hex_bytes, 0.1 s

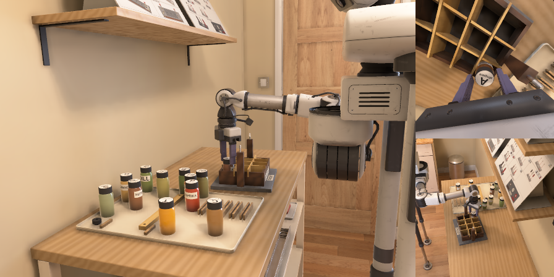R 63 320 1239, 0 100 -1, 46 -1 -89, 52. Base. Camera 422, -1 19 98, 100 4 0

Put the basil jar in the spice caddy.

803802777800800800875800800800
